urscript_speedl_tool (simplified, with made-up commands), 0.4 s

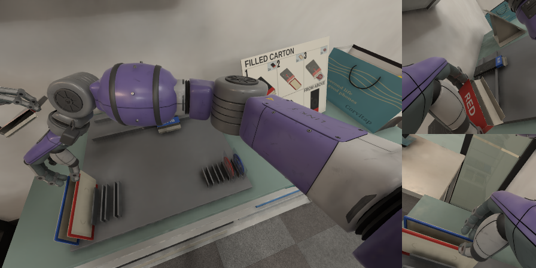R -319 360 170, 1 98 -21, -98 -4 -21, 14, tips 15 32 125, 23 61 125, 6 61 125, -10 40 66. L -488 297 312, 26 94 21, -74 33 -59, 85, tips 14 4 125, 24 -96 126, 6 -96 126, -10 -43 56. Base. Head -19 49. Camera 488, 0 76 65, 100 0 0

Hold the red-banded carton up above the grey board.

right: speedl(in_tool([0.000, 0.000, 0.000, 0.00, 0.00, 0.00]), a=5)
right: rq_move(217)
right: set_thumb([0.000, 0.000, 0.000])
right: set_index([0.000, 0.000, 0.000])
right: set_middle([0.000, 0.000, 0.000])
right: set_ring([0.000, 0.000, 0.000])
left: speedl(in_tool([0.000, 0.000, 0.000, 0.00, 0.00, 0.00]), a=5)
left: rq_move(69)
left: set_thumb([0.000, 0.000, 0.000])
left: set_index([0.000, 0.000, 0.000])
left: set_middle([0.000, 0.000, 0.000])
left: set_ring([0.000, 0.000, 0.000])
set_base([0.000, 0.000, 0.000])
set_head([0.00, 0.00])
